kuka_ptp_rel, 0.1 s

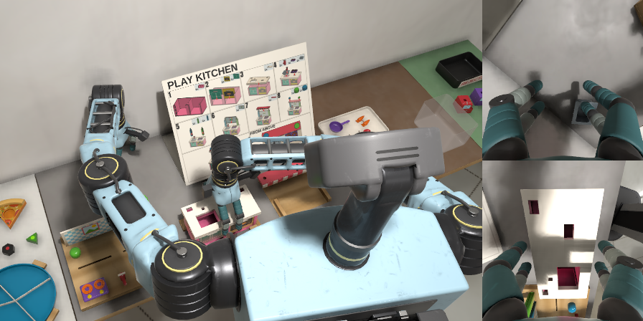R joints 69 -5 -89 79 -111 89 68, 383 117 80, -1 1 -100, -96 -27 1, 103, tips 19 -60 131, 19 60 131, -19 59 131, -19 -59 131. L joints 73 32 -82 36 82 -77 -22, 607 361 50, 0 0 -100, -90 44 0, 58, tips 19 37 131, 19 -37 131, -19 -37 131, -19 37 131. Torso joints 705. Base. Camera -221 255 1109, 58 -16 -80, -18 -98 7

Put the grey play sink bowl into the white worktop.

R: PTP_REL {A1 0.19, A2 0.15, A3 0.19, A4 0.24, A5 0.15, A6 0.23, A7 0.01}
L: PTP_REL {A1 -0.18, A2 0.97, A3 -0.02, A4 1.57, A5 -0.04, A6 0.00, A7 0.60}
L: GRIP(57.9)
